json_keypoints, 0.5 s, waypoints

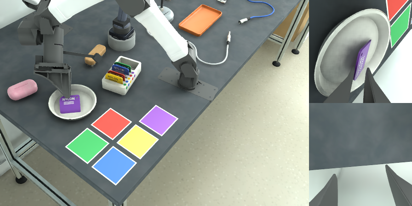R 399 -294 118, -5 -1 -100, 5 100 -2, 75. L 334 23 35, 62 37 -70, 55 44 71, 18. Camera 824 536 774, -60 -28 -75, -48 87 6
{"right": {"points": [404.2, -292.8, 238.1, 396.3, -341.9, 119.0, 400.8, -247.0, 117.5]}, "left": {"points": [260.1, -20.7, 119.3, 344.3, 31.5, 49.0, 323.6, 14.7, 21.9]}}

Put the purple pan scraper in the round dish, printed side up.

{"right": {"points": [404.2, -292.8, 238.1, 396.3, -341.8, 119.0, 400.7, -246.9, 117.5]}, "left": {"points": [243.0, -33.9, 127.3, 331.4, 22.0, 62.2, 300.3, -3.0, 22.7]}}
